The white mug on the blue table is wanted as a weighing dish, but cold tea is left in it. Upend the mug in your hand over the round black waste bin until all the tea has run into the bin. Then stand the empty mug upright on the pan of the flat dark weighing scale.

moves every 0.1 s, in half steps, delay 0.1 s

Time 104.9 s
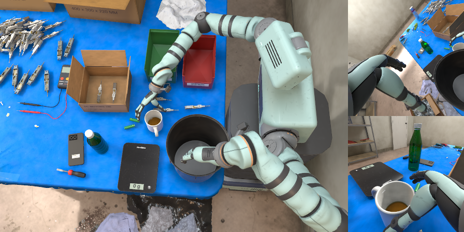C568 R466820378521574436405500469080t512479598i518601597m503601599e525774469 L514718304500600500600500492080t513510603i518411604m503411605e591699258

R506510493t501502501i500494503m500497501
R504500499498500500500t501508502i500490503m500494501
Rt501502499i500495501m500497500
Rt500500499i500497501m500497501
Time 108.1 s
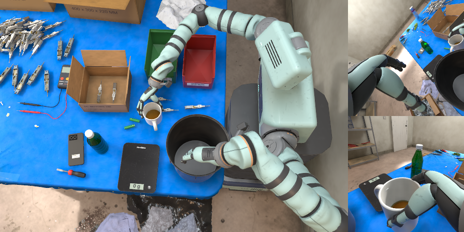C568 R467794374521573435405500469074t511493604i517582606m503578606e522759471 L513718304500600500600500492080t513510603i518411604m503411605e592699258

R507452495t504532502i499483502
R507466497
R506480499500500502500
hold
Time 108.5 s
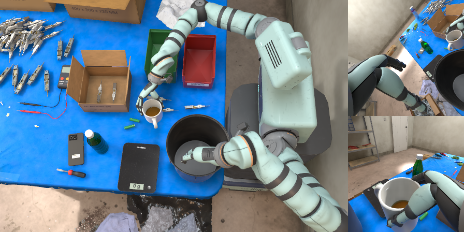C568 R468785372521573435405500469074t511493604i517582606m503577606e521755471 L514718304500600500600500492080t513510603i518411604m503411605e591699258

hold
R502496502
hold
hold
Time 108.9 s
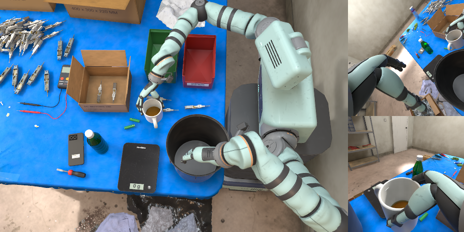C568 R468785372520574435405500469074t511493604i517582606m503577606e521755471 L513718304500600500600500492080t513510603i518411604m503411605e591699258

R504482499498500500500
R505468495496500499500
R508450490496500499500
R512434484497502497500
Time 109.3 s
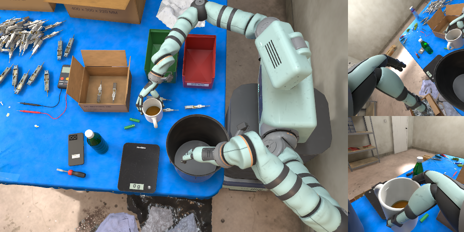C568 R469782372521573434405500469074t511493604i517582606m503577606e521754471 L513718304500600500600500492080t513510603i518411604m503411605e592699258

R519420479497502497500
R526408475497500497500
R535406471499498496500
R546410465499498494500e489456477
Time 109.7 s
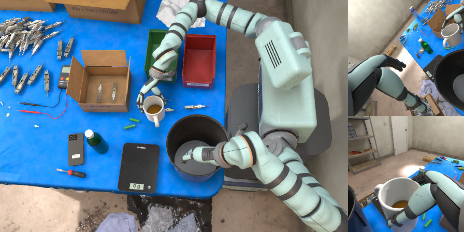C568 R472766367522571433404501470074t511493604i517582606m503577606e519745469 L513718304500600500600500492080t513510603i518411604m503411605e592699258

R558420459502498490500
R569430458507496487500t504531502
R577444455510494484500
R583458455512496482500
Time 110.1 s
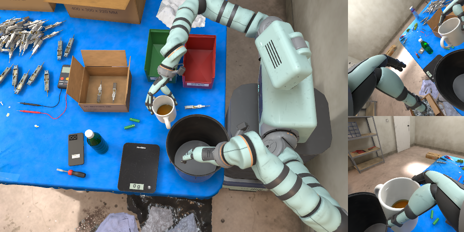C568 R484749358528571435405509469074t512493604i517582606m503577606e517734463 L513718304500600500600500492080t513510603i518411604m503411605e592699258

R587472455517496479500
R587482459520498476500
R581492464520500472500
R571498472520502472500t502530502
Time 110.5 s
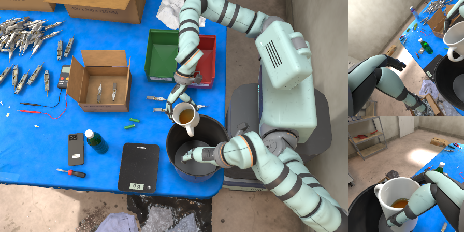C568 R504743348541572445409528469074t512493604i517582606m503577606e515722452 L514718303500600500600500492080t513510603i518411604m503411605e591699258

R560502480518504471500
R550506486518508471500
R539508492519510469500
R530510494517510469500
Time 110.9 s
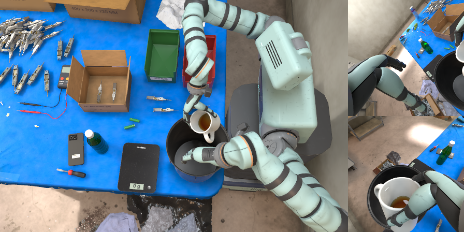C568 R519745343557569455418555481074t512493604i517582606m503577606e514717440 L514718303500600500600500492080t513510603i518411604m503411605e591699258

R526510495517510471500
R521508498515510470500
R516506499515512468500
R512504501515512468500
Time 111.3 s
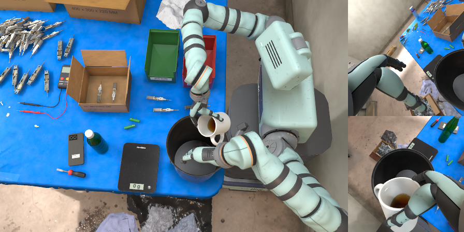C568 R523747342567561457431572493074t512493604i517582606m503577606e514717436 L514718303500600500600500492080t513510603i518411604m503411605e591699258

R508502500513512470500
R504500499511514470500
R504498499511514468500
R502496498511512468500t501529502
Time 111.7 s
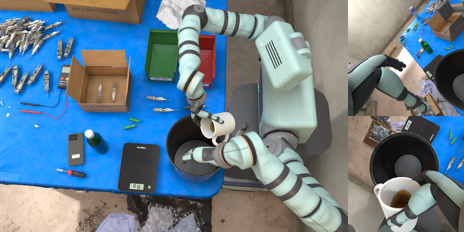C568 R525748341577546455453588509074t512493604i517582606m503577606e513721431 L514718303500600500600500492080t513510603i518411604m503411605e591699258

R503494497511512468500
R503494495509512467500
R501496494509510467500
R499496494510510465500
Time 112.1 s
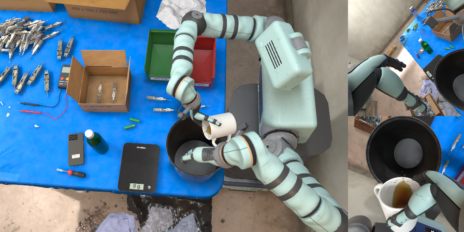C568 R526747339582530451478595520074t512493604i517582606m503578606e512725427 L514718303500600500600500492080t513510603i518411604m503411605e591699258

R500498492510508465500
R499500494509508467500
R497500493507508467500
R497500493508508465500
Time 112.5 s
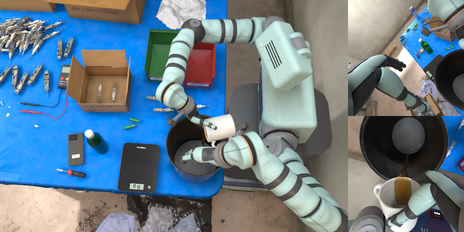C568 R525747337584511447505596528074t512493604i517582606m503578606e511731423 L514718303500600500600500492080t513510603i518411604m503411605e591699258

R497504495508508465500
R497504497506506464500
R495504497506504464500
R495504497506504464500
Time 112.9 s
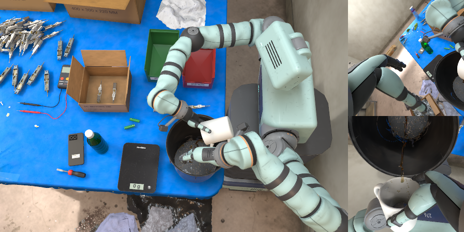C568 R523748335582494443529590532074t512493604i517582606m503577606e510737421 L514718303500600500600500492080t513510603i518411604m503411605e591699258

R497504497505504466500
R496502499505504466500
R496502499504502470500
R498500500501500476500t500528502i501483502m500484499
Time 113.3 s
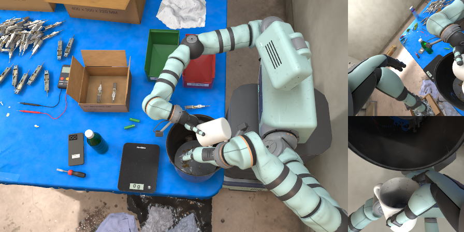C568 R521749334576475440553577535074t512493604i517582606m503577606e511745418 L514718303500600500600500492080t513510603i518411604m503411605e591699258

R500500500502500482500
R502498502501500488500
hold
R503496503
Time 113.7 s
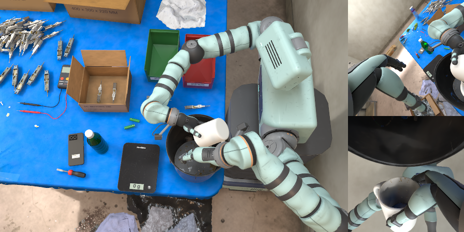C568 R520749334572465439563568536074t512493604i518581606m503577606e511749416 L514718303500600500600500492080t513510603i518411604m503411605e592699258

hold
hold
hold
hold
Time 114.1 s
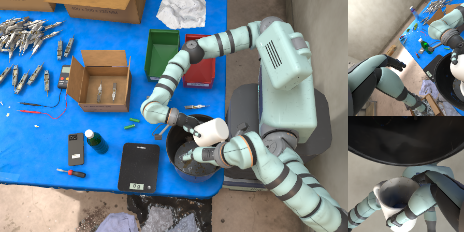C568 R520749334572465440564568536074t512493604i518581606m503577606e511749416 L514718303500600500600500492080t513510603i518411604m503411605e591699258

hold
hold
hold
hold
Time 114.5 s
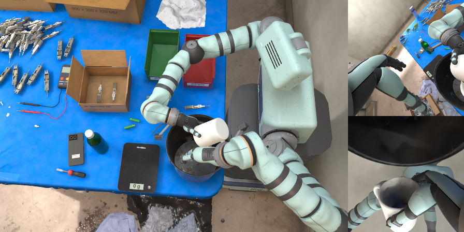C568 R520749334572465440564568536074t512493604i518581606m503577606e511749416 L514718303500600500600500492080t513510603i518411604m503411605e591699258

hold
hold
hold
hold
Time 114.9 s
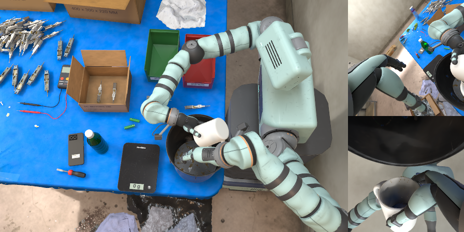C568 R520749334572465440564568536074t512493604i518581606m503577606e511749416 L514718303500600500600500492080t513510603i518411604m503411605e591699258

hold
hold
Rt501527502i499483502
hold
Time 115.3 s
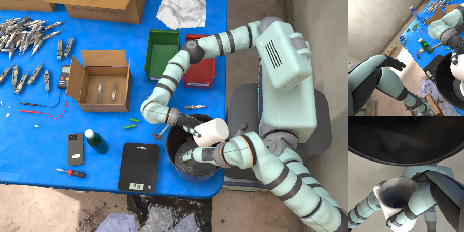C568 R520749334572465440564568536074t512493604i518581606m503577606e511749416 L514718303500600500600500492080t513510603i518411604m503411605e591699258

hold
hold
hold
hold
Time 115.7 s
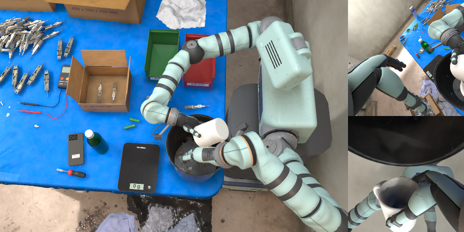C568 R520749334572465440564568536074t512492603i517581606m503577606e511749416 L514718303500600500600500492080t513510603i518411604m503411605e591699258

hold
hold
hold
hold
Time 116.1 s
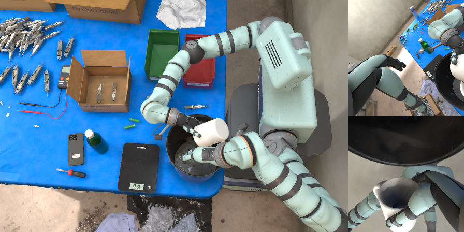C568 R520749334572465440564568536074t512492603i517581606m503577606e511749416 L514718303500600500600500492080t513510603i518411604m503411605e591699258

hold
hold
hold
hold
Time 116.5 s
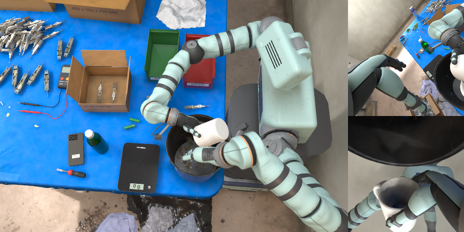C568 R520749334572465440564568536074t512492603i517581606m503577606e511749416 L514718303500600500600500492080t513510603i518411604m503411605e591699258

hold
hold
hold
hold
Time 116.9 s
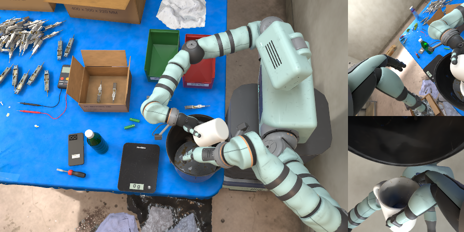C568 R520749334572465440564568536074t512492603i517581606m503577606e511749416 L514718303500600500600500492080t513510603i518411604m503411605e591699258

hold
hold
hold
hold
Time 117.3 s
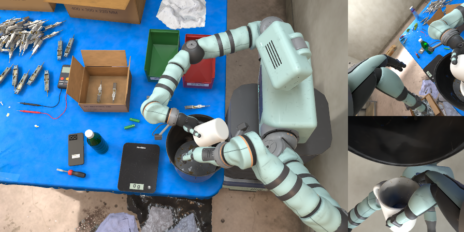C568 R520749334572465440564568536074t512492603i517581606m503577606e511749416 L514718303500600500600500492080t513510603i518411604m503411605e591699258

hold
hold
hold
hold
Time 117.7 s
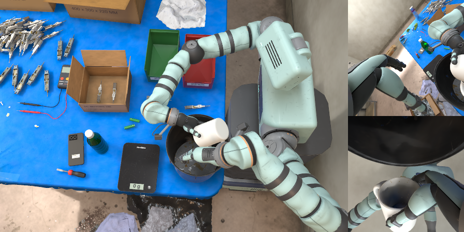C568 R520749334572465440564568536074t512492603i517581606m503577606e511749416 L514718303500600500600500492080t513510603i518411604m503411605e591699258

hold
hold
Rt500528503i500483502
hold
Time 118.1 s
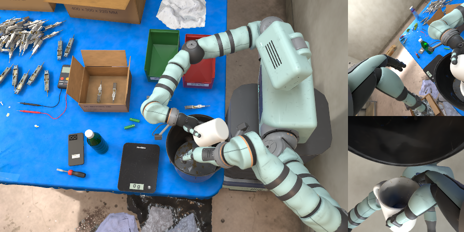C568 R520749334572465440564568536074t512492603i517581606m503577606e511749416 L514718303500600500600500492080t513510603i518411604m503411605e591699258

hold
hold
hold
hold
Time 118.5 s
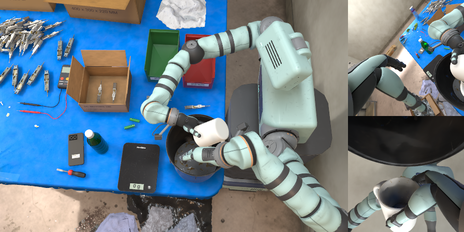C568 R520749334572465440564568536074t512492604i517581606m503577606e511749416 L514718303500600500600500492080t513510603i518411604m503411605e591699258

hold
hold
hold
hold
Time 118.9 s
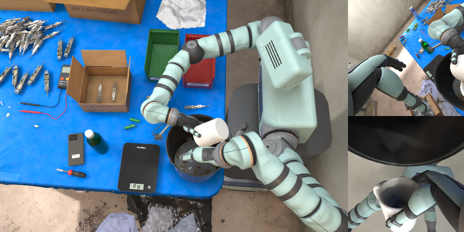C568 R520749334572465440564568536074t512492604i517581606m503577606e511749416 L514718303500600500600500492080t513510603i518411604m503411605e591699258

hold
hold
hold
hold
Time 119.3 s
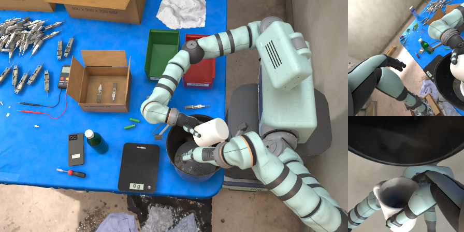C568 R520749334572465440564568536074t512492604i517581606m503577606e511749416 L514718303500600500600500492080t513510603i518411604m503411605e591699258

hold
hold
hold
hold
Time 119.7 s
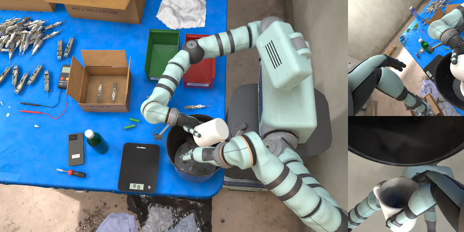C568 R520749334572465440564568536074t512492604i517581606m503577606e511749416 L514718303500600500600500492080t513510603i518411604m503411605e591699258

hold
hold
hold
hold
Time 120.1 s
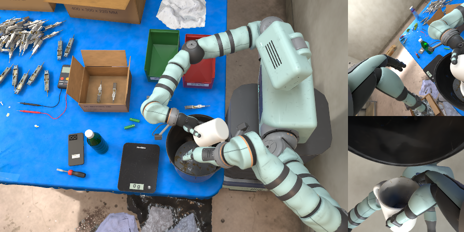C568 R520749334572465440564568536074t512492604i517581606m503577606e511749416 L514718303500600500600500492080t513510603i518411604m503411605e591699258

hold
hold
hold
hold
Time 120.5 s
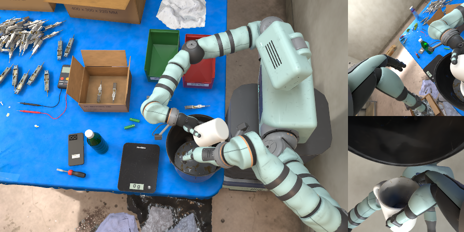C568 R520749334572465440564568536074t512492604i517581606m503577606e511749416 L514718303500600500600500492080t513510603i518411604m503411605e591699258

hold
hold
hold
hold
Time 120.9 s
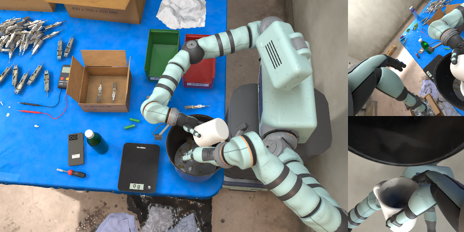C568 R520749334572465440564568536074t512492604i517581606m503577606e511749416 L514718303500600500600500492080t513510603i518411604m503411605e591699258

hold
hold
hold
hold
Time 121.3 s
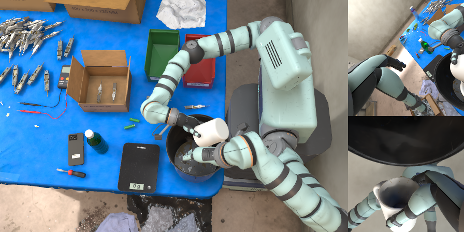C568 R520749334572465440564568536074t512492604i517581606m503577606e511749416 L514718303500600500600500492080t513510603i518411604m503411605e591699258

hold
hold
hold
hold
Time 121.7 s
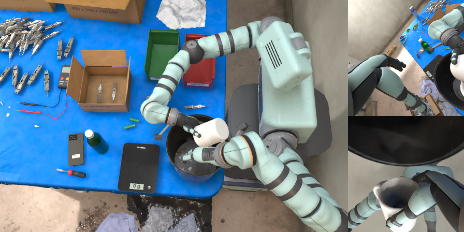C568 R520749334572465440564568536074t512492604i517581606m503577606e511749416 L514718303500600500600500492080t513510603i518411604m503411605e591699258

R505494503499500504500
R507494506500500510500
R509494506499500516500
R509492504495498522500
